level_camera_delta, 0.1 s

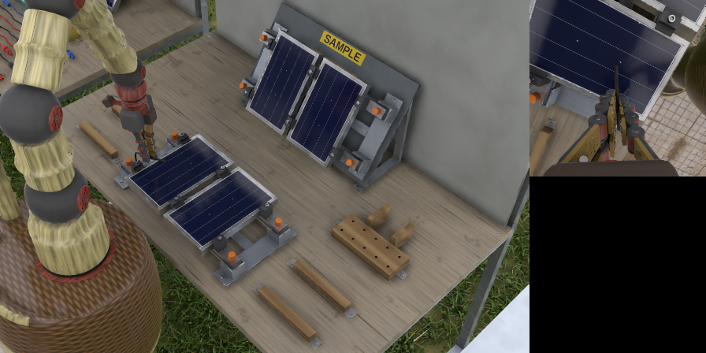R -319 1336 1340, 5 100 -3, -33 -1 -94, 3. Base. Camera 1475, 0 73 69, 100 0 0

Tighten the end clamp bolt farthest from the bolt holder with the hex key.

R501500518501442500497
